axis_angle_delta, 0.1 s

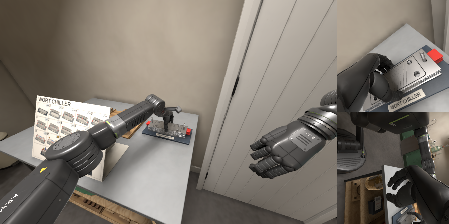R 392 -246 191, 29 19 -94, -56 83 0, 14, tips 15 33 124, 24 62 125, 6 61 126, -10 40 66, -21 39 60. L 735 3 55, -2 -7 -100, -95 32 0, 66, tips 15 -6 124, 20 -87 125, 4 -87 125, -12 -87 122, -27 -84 109. Base. Head 1 18. Camera 208 -1 477, 85 1 -53, 1 -100 0

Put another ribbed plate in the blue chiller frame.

right position: 0.0 0.0 0.0; gripper: 1.3; thumb: 0.0 0.0 -0.1; ring: 0.0 0.0 0.0; little: 0.0 0.0 0.0
left position: 0.0 0.0 0.0; rotation: 0.22 0.11 0.97 0.1; gripper: 6.9; thumb: 0.0 0.2 0.0; index: 0.0 -0.3 0.0; middle: 0.0 -0.3 0.0; ring: 0.0 -0.2 0.0; little: 0.0 -0.3 0.0
base: 0.0 0.0 0.0
